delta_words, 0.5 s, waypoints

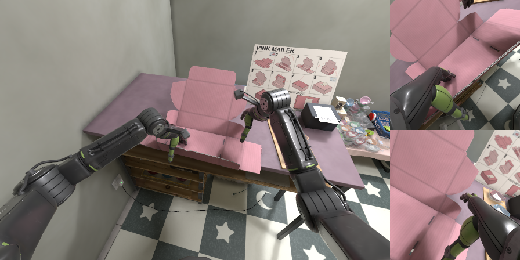R 189 491 493, -28 95 -11, 25 19 95, 96, tips 15 -36 106, 21 130 107, 4 131 108, -13 131 104, -31 125 83. L -68 546 438, 0 99 -15, -44 -13 -89, 95, tips 15 9 124, 21 -101 126, 3 -100 122, -12 -104 121, -27 -99 105. Base. Head 3 46. Camera 1369, 0 70 71, 100 0 0

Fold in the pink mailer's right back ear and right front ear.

R left 7 down 34 near 13 tipaway 0t500500500i500500500m500500500r500500500 L left 3 down 21 near 8 tipnear 4 tipleft 1 open 1t499500500i499497499m502493505r500500500l499497498 B500500499
